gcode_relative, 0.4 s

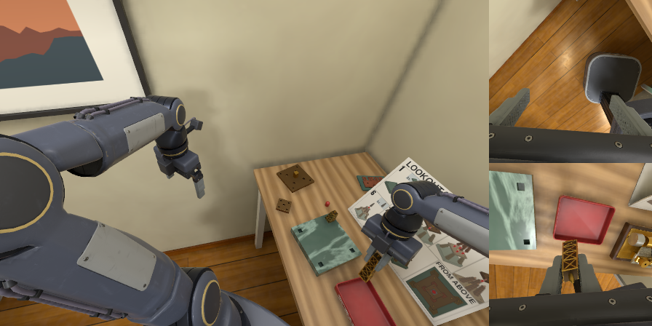R 423 -101 202, -23 -6 -97, -39 -91 15, 20. L 263 409 329, 0 0 -100, 0 -100 0, 110. Base. Camera 39 48 801, 58 41 -71, 58 -82 0

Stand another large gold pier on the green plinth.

T1 G91 G1 X10.4 Y77.4 Z-49.4 A-1.0 B0.6 C-7.2 S0.0
